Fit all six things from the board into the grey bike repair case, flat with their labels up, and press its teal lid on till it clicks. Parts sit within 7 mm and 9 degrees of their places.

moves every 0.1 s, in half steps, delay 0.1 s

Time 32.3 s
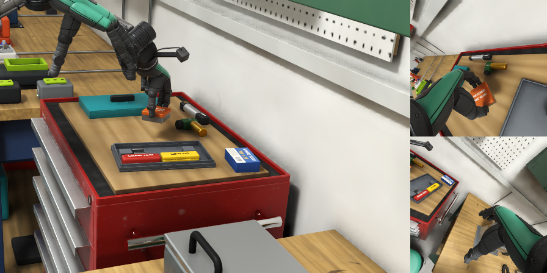C520 R462558484500600500596500529096t515488623i521606624m504606625r487607622l472604602e425561410 L480614609499600501471501404053t515488624i524420625m506419625r490458556l478459551e401546628

L474498435500560500500e471492518
L474498437500560500500e473498519
L474502437500560500500e473498519
L472506437500560500500
L475510440498558499500
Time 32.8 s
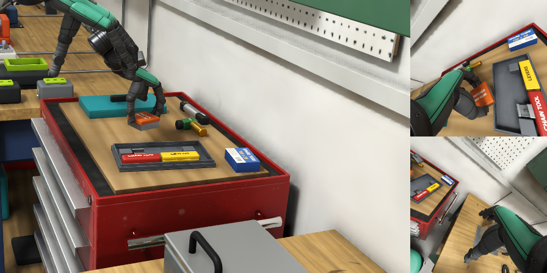C520 R462558484500600500596500529096t515488623i521606624m504606625r487607622l472604602e425561410 L472614591500600502424501435053t515488624i524420625m506419625r489458556l478459551e393544632

L477514445498554499500
L481516454498544499500
L485514468500530500500
L491508481500518500500
L497504491
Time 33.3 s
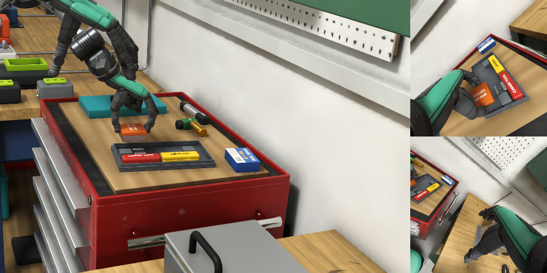C520 R462558484500600500596500529096t515488623i521606624m504606625r487607622l472604602e425561410 L467617580500600501405501468053t515488624i524420625m506419625r489458556l478459551e390547636

hold
hold
L500500500
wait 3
L497504501499502502500
L497508503501502503500
L497516503e503500499
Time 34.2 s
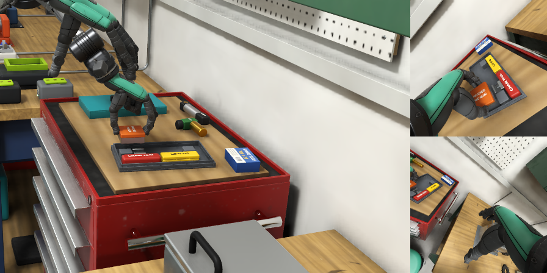C520 R462558484500600500596500529096t515488623i521606624m504606625r487607622l472604602e425561410 L467618579499600501404500471053t515488624i524420625m506419625r489458556l478459551e390547636

L497524501e505500497
L498530499
L500532500
L498526499
L496518499
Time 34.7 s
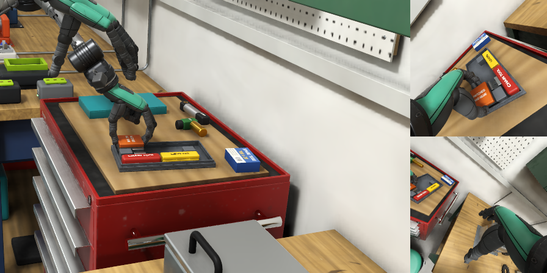C520 R462558484500600500596500529096t515488623i521606624m504606625r487607622l472604602e425561410 L467625579499600502404499471053t515488624i524420625m506419625r489458556l478459551e392549636

L496510499
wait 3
L500500500t500492500i500504500m500504500
L500502500t500499500i500500501m500501500
Lt500501500i500499500m500499500
Lt500501500i500498500m500498500
Lt500502500i500498500m500498500
Lt500503500i500497500m500497500
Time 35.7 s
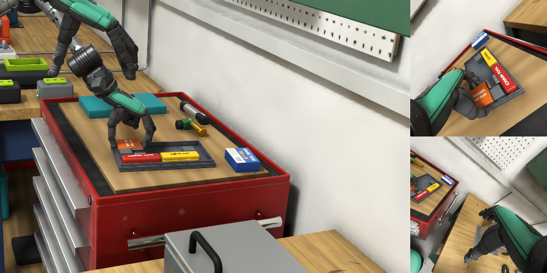C520 R462558484500600500596500529096t515488623i521606624m504606625r487607622l472604602e425561410 L466627579499600502404500471056t515489624i524418626m506418625r489458556l478459551e393550636

Lt500504500i500495500m500495500r500500503l500501502
Lm500496500r500501504l501503503
Lr500502507l501502505
L500490500
L500478500r500500504
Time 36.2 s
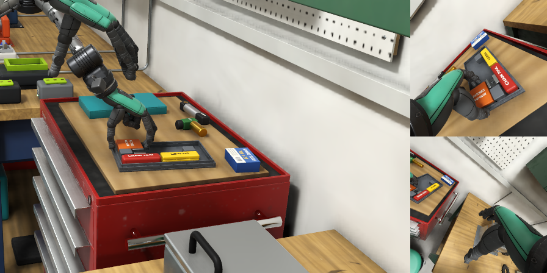C520 R462558484500600500596500529096t515488623i521606624m504606625r487607622l472604602e425561410 L466627579499600502404500471066t515494624i524413626m507413625r490459560l478461555e393550636

L502462507r500500502l500500502
L509450518500498500500r500500502
L525452541500496500500l500500502e477488507
L542464568500494500500r500500502l501500502e475496513
L555480593500492500500e481510515
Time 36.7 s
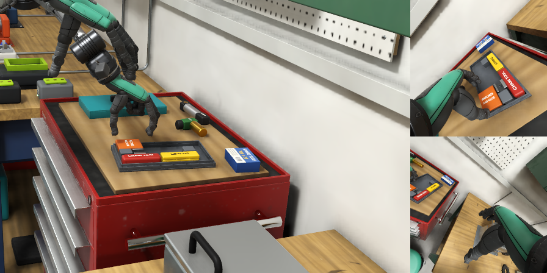C520 R462558484500600500596500529096t515488623i521606624m504606625r487607622l472604602e425561410 L468618583499600502405500470066t515494624i524412626m507413625r490459565l478461558e389548637

L565492606498492499500e488514513
L569500614500492500500
L569500614500492500500
L567500613500492500500
L569500614501492498500
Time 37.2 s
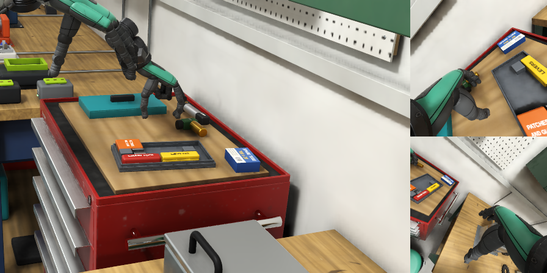C520 R462558484500600500596500529096t515488623i521606624m504606625r487607622l472604602e425561410 L484616608498600501407499463066t515494624i524412626m507413625r490459566l479461560e387551640

L569500614501490498500e528516490
L569502614501490498500e541518483
L566506604501492498500e544522480
L557512591501494498500e546528479
L545514571501494498500e540524479
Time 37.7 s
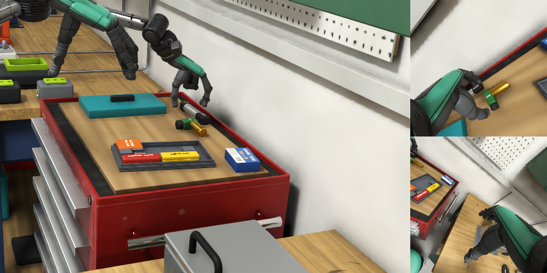C520 R462558484500600500596500529096t515488623i521606624m504606625r487607622l472604602e425561410 L501616636498600500410498457066t515494624i524412626m507413625r490459566l479461560e395556637

L531512549
L518506529
L507506513
hold
hold
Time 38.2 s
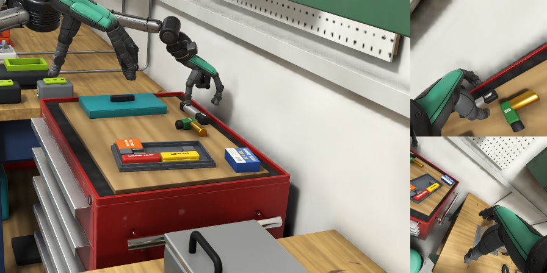C520 R462558484500600500596500529096t515488623i521606624m504606625r487607622l472604602e425561410 L508619648499600500411499454066t515494624i524412626m507413625r490459566l479461560e401561633

hold
hold
L501510498500498500500t500497500i500501500m500503500
L501522496t500492500i500507500m500508500
L501530496t500488500i500511500m500512500
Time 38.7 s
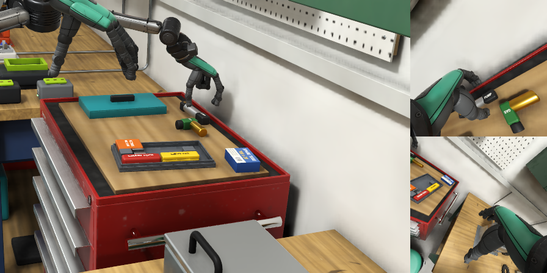C520 R462558484500600500596500529096t515488623i521606624m504606625r487607622l472604602e425561410 L508620648499600500411499454064t515493624i524413626m507414625r490459566l479461560e401561633

L501530498t500489500i500511500m500511500
L500530500t500497500i500505500m500505500
L500528500t500497500i500505500m500503500
L500516500t500501500i500502500m500501500
Lt500493499i499505499m500505499r500500499l500500499
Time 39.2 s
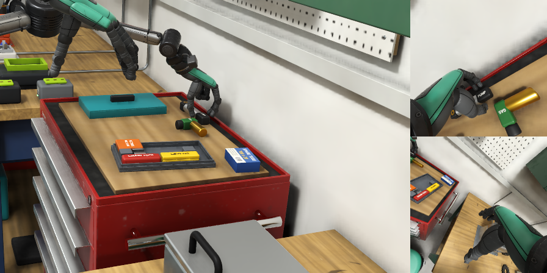C520 R462558484500600500596500529096t515488623i521606624m504606625r487607622l472604602e425561410 L508627647499600500411499454041t515482625i524426626m506426625r490459566l479461560e402564633

Lt500498500i500501500m500501500r500501500l500499500
Lt500495499i500503499m500502499r500500499l500500499
Lt500501500i500499500m500498500r501500500l500500501
L500500500t500496500i500505500m500504500
L500502500
Lr499500500
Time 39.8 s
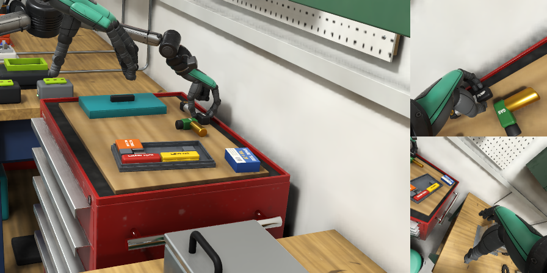C520 R462558484500600500596500529096t515488623i521606624m504606625r487607622l472604602e425561410 L508627647499600500411499454031t515477624i524430625m506430625r491460566l478461560e403564633

Lt500496500i500505500m500504500r499500500
Li500505500m500504500
Lt500501500i500503500m500504500
Lt500495499m500501499l501500499
Lt501484496i499506498m499505498r500500498l501500497
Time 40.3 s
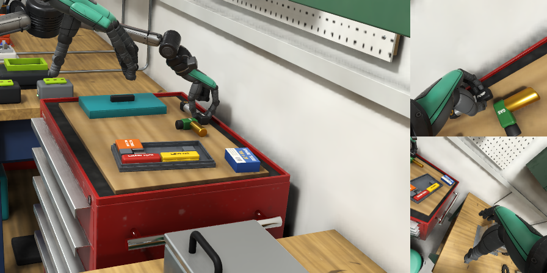C520 R462558484500600500596500529096t515488623i521606624m504606625r487607622l472604602e425561410 L508628647499600500411499454025t515475625i524435626m507434625r490460566l478461560e403564633

Lt502475492i498510496m499509496r500500497
Lt502475492i498512496m499510496r500500497l501500497
Lt503475492i498513496m500512496r500500497l501500497
Lr500500497
L500494500r500500497l500500498
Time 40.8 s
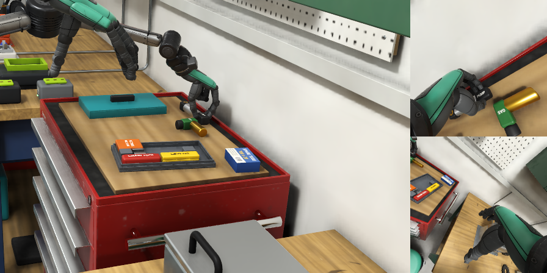C520 R462558484500600500596500529096t515488623i521606624m504606625r487607622l472604602e425561410 L508628647499600500411499454022t515472624i523435625m506435625r490460562l479461556e403564633

L500486500t502476492r500499497l500500498
L500472500
L498458499m499511495r500499497l500499498
L497448495500504500500
L495446488502512501500
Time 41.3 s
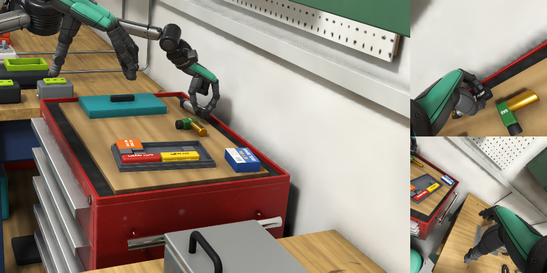C520 R462558484500600500596500529096t515488623i521606624m504606625r487607622l472604602e425561410 L508622647499600500411499454022t515472624i523435625m506435625r490459558l479460553e402563634

L487452473502528501500r500499499l500499499e478478510
L478458455500544500500
L469472438500554500500
L464484428500560500500r499499499l500499499
L464492422500562500500
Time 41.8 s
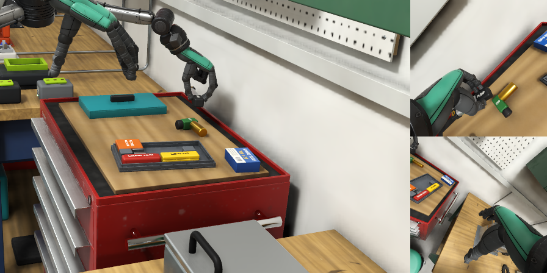C520 R462558484500600500596500529096t515488623i521606624m504606625r487607622l472604602e425561410 L504612637499600501401499484022t515472624i523435625m506435625r490458556l478459551e396559637

L464496422500562500500
L464500422499562502500e482508511
L462502421499562502500
L462498421498562499500
L462500421498564499500
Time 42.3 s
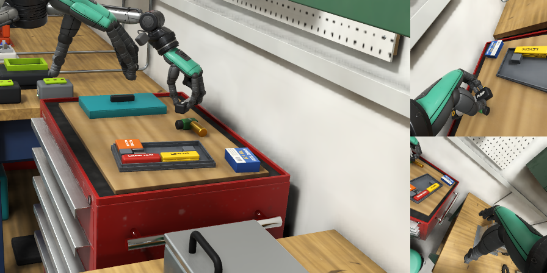C520 R462558484500600500596500529096t515488623i521606624m504606625r487607622l472604602e425561410 L495612618499600502407499536022t515472624i523435625m506435625r489457556l478458551e390561641

L464500422499564502500
L464502420499562502500
L464504420499562502500e515508492
L463506424500560500500e518506491
L466510429500558500500e525508487
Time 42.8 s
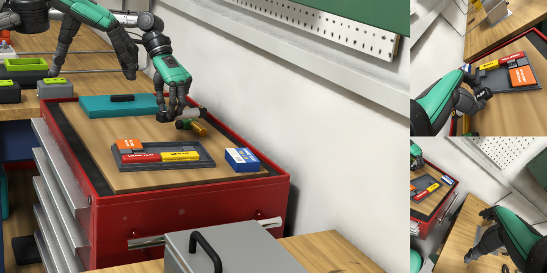C520 R462558484500600500596500529096t515488623i521606624m504606625r487607622l472604602e425561410 L485612598500600502439499579022t515472624i523435625m506435625r489457556l478458551e391565641

L469516438500550500500e523512488
L478518455499538502500
L486514471500524500500
R500500500 L492508485498512499500
L496502492
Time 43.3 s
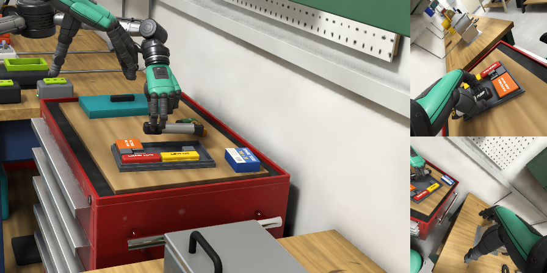C520 R462558484500600500596500529096t515488623i521606624m504606625r487607622l472604602e425561410 L480616587500600502468499595022t515472624i523435625m506435625r489457556l478458551e396568639

hold
L500500500500500500500
hold
hold
L500498500
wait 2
L496502501505504497500
L493508502508506496500
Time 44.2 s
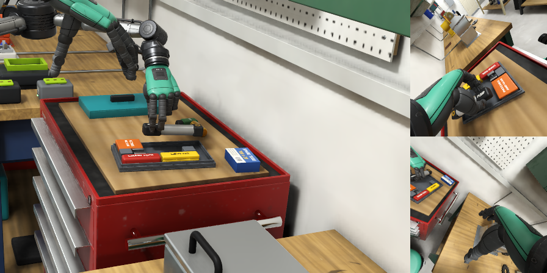C520 R462558484500600500596500529096t515488623i521606624m504606625r487607622l472604602e425561410 L479616586501600501470499595022t515472624i523435625m506435625r489457556l478458551e397568639

L493518502506504495500
L497526501
L498536499
L500538500
L499532502t501476492i499513496r500499500
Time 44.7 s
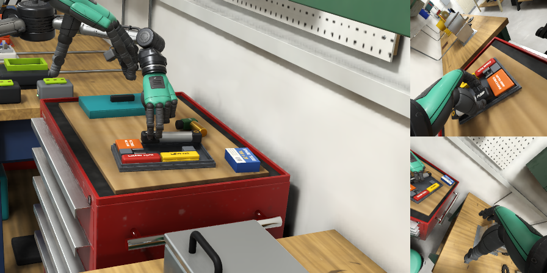C520 R462558484500600500596500529096t515488623i521606624m504606625r487607622l472604602e425561410 L479623586503600504472497596022t515472624i523435625m506435625r489457556l478458551e396570639

L499524504
L499512504
hold
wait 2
L500500500t501482494i498509497m500509496
L500502500t500494499i499503499m500503499
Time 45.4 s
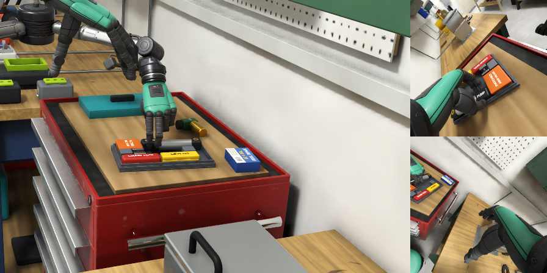C520 R462558484500600500596500529096t515488623i521606624m504606625r487607622l472604602e425561410 L479627587503600504472497596022t515472624i524435625m506435625r490457556l478458551e396572639

Lt500501500i500499500m500499500
Lt500501500
Lt500501500i501498500m500498500
Lt500501500i500497500m500497500
Lt500504500i500494500m500495500r500501501l500501501
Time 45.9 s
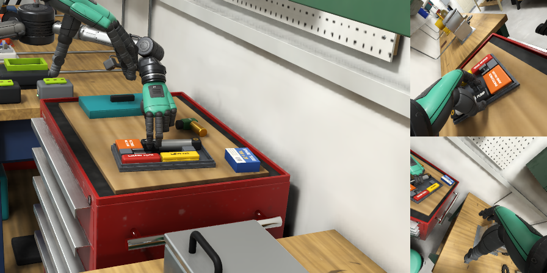C520 R462558484500600500596500529096t515488623i521606624m504606625r487607622l472604602e425561410 L479627587503600504472497596027t514475624i524433625m506433625r490457556l478458551e396572639

Lt500504500r500500503
Lr500501505l501502505
L498490499t501504500i500496500m500496500r501503505l501501503
L498478499t501508500i500491500m500491500r500502506l501501506e503484499
L501464503500496500500t500513500i500487500m500486500r500500503
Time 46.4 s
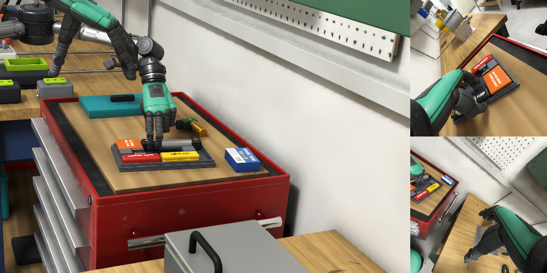C520 R462558484500600500596500529096t515488623i521606624m504606625r487607622l472604602e425561410 L478626587503600504472497596039t515480624i524426625m506426625r490459561l478460555e396572639

L504460508500486500500t500512500i500488500m500488500r500499503l501501504
L507460517498472499500t500508500r500500502l500500502
L511464531496458501500m500497500l500500501
L517472545496448501500
L521480553496444499500e471484514
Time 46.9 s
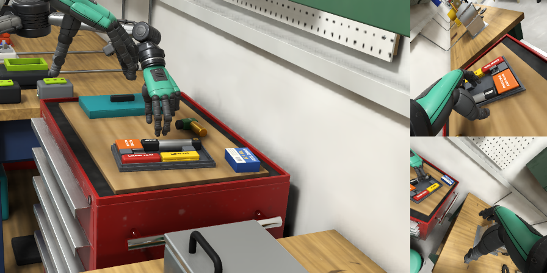C520 R462558484500600501596500529096t515488623i521606624m504606625r487607622l472604602e425561410 L480617591502600503452498588066t515494624i524413625m506413625r490459566l478461559e392568641

L523490555496442499500e469482513
L523494555497442497500
L523500555497440497500
L524498556497440497500
L524498558496440499500
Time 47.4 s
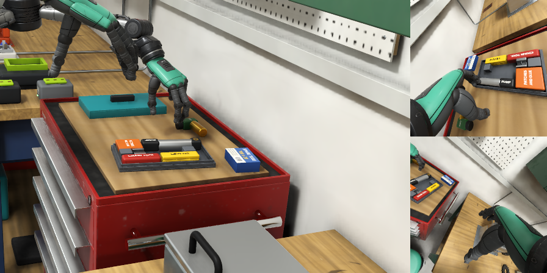C520 R462558484500600500596500529096t515488623i521606624m504606625r487607622l472604602e425561410 L486615605503600501415501553066t515494624i524413625m506412625r490459566l478461559e386564644

L524498556499442497500
L523500555499442497500e494482498
L523502555499442496500e499478496
L523504555499440496500
L523506553499440497500
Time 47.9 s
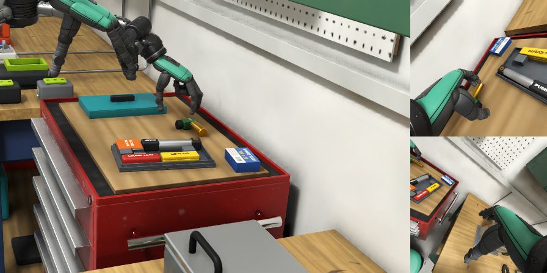C520 R462558484500600500596500529096t515488623i521606624m504606625r487607622l472604602e425561410 L492616619505600501400504506066t515494624i524413625m506412625r490459566l478461559e384561644

L521508553499442497500
L522510551499446496500
L518510541501454496500
L513508531501466498500
L507504519501480498500
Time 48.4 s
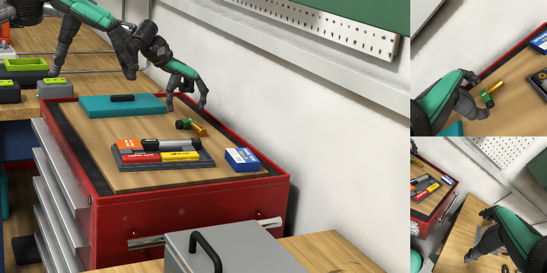C520 R462558484500600500596500529096t515488623i521606624m504606625r487607622l472604602e425561410 L497618631507600502407507464066t515494624i524413625m506412625r490459566l478461559e388560642

hold
hold
L500500500
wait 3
L501512496502500501500
L500524494e508500496
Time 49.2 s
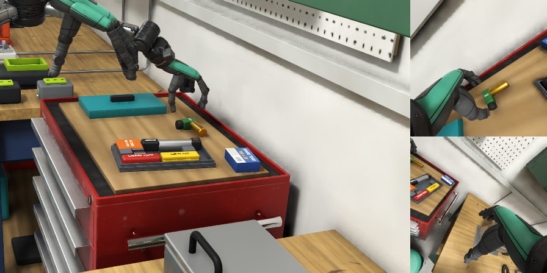C520 R462558484500600500596500529096t515488623i521606624m504606625r487607622l472604602e425561410 L498618633507600503410508456066t515494624i524413625m506412625r490459566l478461559e389560641

L499538496502498501500e508502496
L501540498
L500538500
L500526500
L500512500
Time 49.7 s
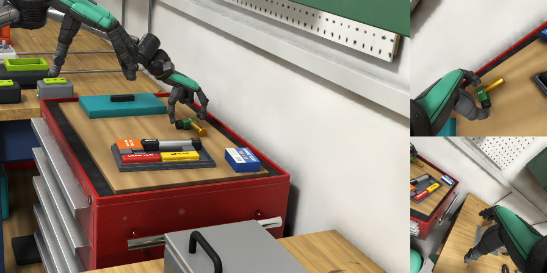C520 R462558484500600500596500529096t515488623i521606624m504606625r487607622l472604602e425561410 L498626632507600505411508456066t515494624i524413625m506412625r490459566l478461559e391561641

hold
hold
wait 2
L500500500t500494500i500505500m500505500
L500502500
Li500505500m500505500
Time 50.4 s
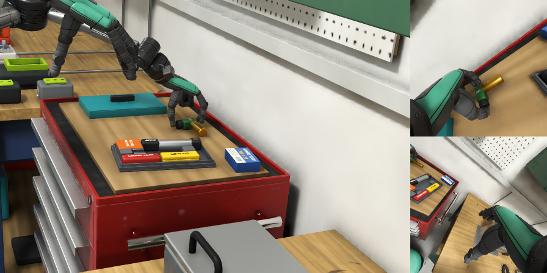C520 R462558484500600500596500529096t515488623i521606624m504606625r487607622l472604602e425561410 L498628632507600504411508455061t515491624i524415625m506415625r490459566l478461559e392562641

Lt500496500i500505500m500505500
Lt500501500i500505500m500505500
Lt500498500i500501500m500501500
Lt500490499i499503499m500502499r500500499l500500499
Lt501482498i499505499m500505498r500500497l501500497
Lt501481498i499507500m500507499
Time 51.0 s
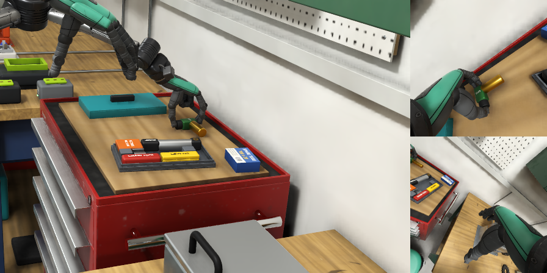C520 R462558484500600500596500529096t515488623i521606624m504606625r487607622l472604602e425561410 L498628632507600504411508455056t515490624i524419625m506419625r490459566l478461559e392562641

Lt501482498i499510500m500510499r500500497l501499497
Lr500500497l501499498
L498496499m500510498l500500498
L498492499t501482498r500500497l500500498
L500482500
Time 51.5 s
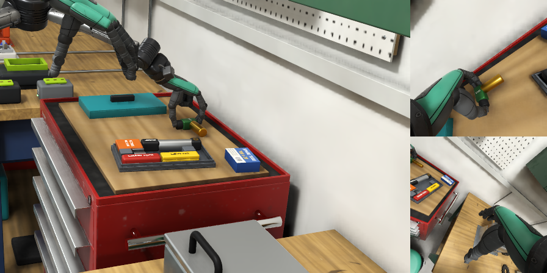C520 R462558484500600500596500529096t515488623i521606624m504606625r487607622l472604602e425561410 L498628632507600504411508455053t515487624i524419626m506419625r490459561l479460555e392562641

L500470500r500499497l500499498
L501456496500502500500
L500448487
L502448467500504500500r500499498l500499498
L506458441500506500500e513474485
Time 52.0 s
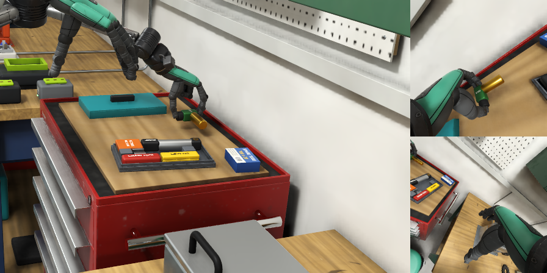C520 R462558484500600500596500529096t515488623i521606624m504606625r487607622l472604602e425561410 L498621631507600504410508456053t515488624i524420626m506420625r490459558l479459552e391560641

L509472411500510500500
L511484390500512500500
L513496378500512500500
L513500378500512500500e548488461
L512508387500512500500e544486459
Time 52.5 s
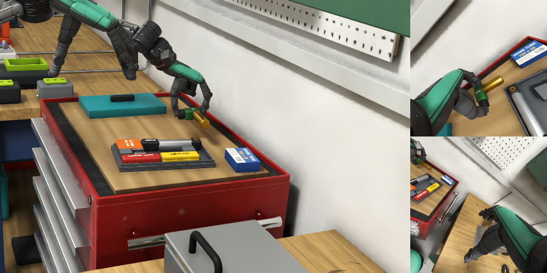C520 R462558484500600500596500529096t515488623i521606624m504606625r487607622l472604602e425561410 L501614610507600504407508463053t515488624i524420626m506420625r490458556l478458551e397556635

L509514404500510500500
L506518428498508499500
L505516451
L502510473
L502504488500502500500
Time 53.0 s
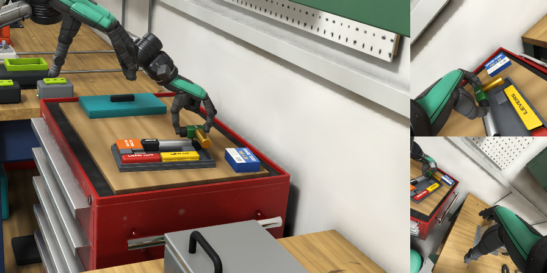C520 R462558484500600500596500529096t515488623i521606624m504606625r487607622l472604602e425561410 L503618589507600503405508470053t515488624i524420626m506420625r490458556l478458551e406555628

L499502496
hold
hold
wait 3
L502502501498498499500
L504506501496496501500
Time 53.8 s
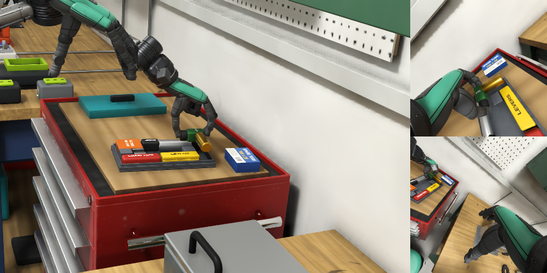C520 R462558484500600500596500529096t515488623i521606624m504606625r487607622l472604602e425561410 L503619586507600503405508471053t515488624i524420626m506420625r490458556l478458551e407555627

L504512501
L500514500
L498514499
L498512499
L500512500
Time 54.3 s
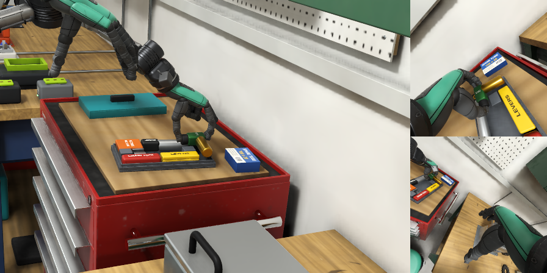C520 R462558484500600500596500529096t515488623i521606624m504606625r487607622l472604602e425561410 L504622586507600501405507470053t515488624i524420626m507420625r490458556l478458551e407557627

L499512502
L498510506
L497510510
L497512510
L498516508
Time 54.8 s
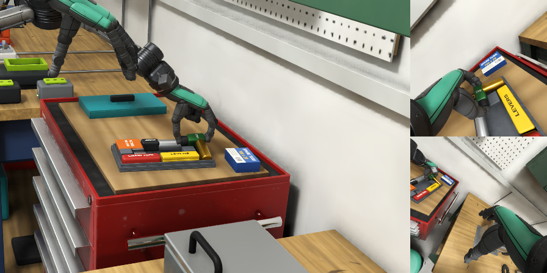C520 R462558484500600501596500529096t515488623i521606624m504606625r487607622l472604602e425561410 L504623586508600501405508470053t515488625i524420626m507420625r490458556l478458551e407557627

L498518508e501498498
L498522506e503500497
L501524504
L501524504i500508499m499508499r499499500
hold
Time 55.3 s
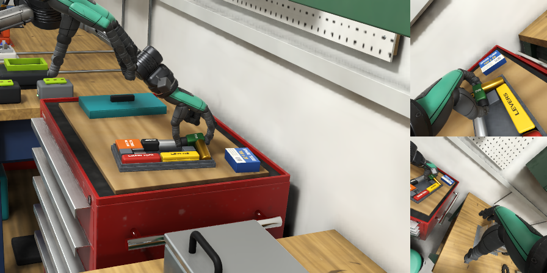C520 R462558484500600501596500529096t515488623i521606624m504606625r487607622l472604602e425561410 L503625586508600501405508470053t516488625i524420626m507420625r490458556l478458551e408557627

L499516504
hold
hold
L499502504
L499488504499500502500
L501478503
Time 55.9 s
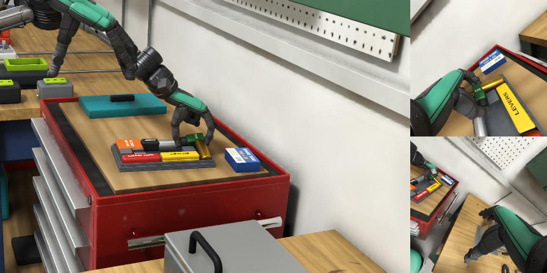C520 R462558484500600501596500529096t515488623i521606624m504606625r487607622l472604602e425561410 L503625586507600501405507470053t516488625i524420625m506419625r490457556l478458551e408558627

L500472500
L498478499
L498486499
hold
hold
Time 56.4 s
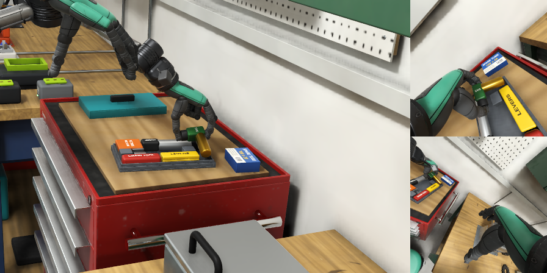C520 R462558484500600500596500529096t515488623i521606624m504606625r487607622l472604602e425561410 L503621587507600501405507470053t515488625i524420626m506419625r490457556l478458551e407556627

hold
hold
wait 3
L499500502492500500500
L499500502483500501500
L500500506475500500500
